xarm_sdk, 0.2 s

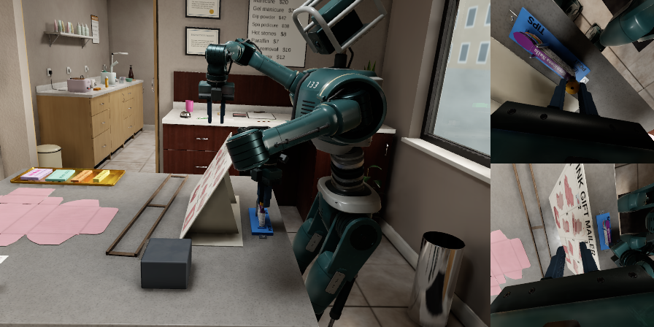R 408 -44 345, 0 -19 -98, -100 0 0, 28. L 244 63 101, 0 1 -100, -48 88 1, 23. Base. Camera 375 1177 547, -6 -96 -28, -100 4 5
right.set_servo_cartesian([408.3, -43.5, 344.8, 179.9, -11.2, -90.0])
right.set_gripper_position(220)
left.set_servo_cartesian([243.9, 62.6, 101.4, 179.7, 0.4, -151.2])
left.set_gripper_position(179)
base.move(0.0, 0.0, 0.0)

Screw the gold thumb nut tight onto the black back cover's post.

right.set_servo_cartesian([408.3, -43.5, 344.8, 180.0, -11.1, -90.0])
left.set_servo_cartesian([245.7, 62.8, 98.5, 179.8, 0.5, -151.1])
left.set_gripper_position(0)
base.move(-0.1, 0.0, 0.0)
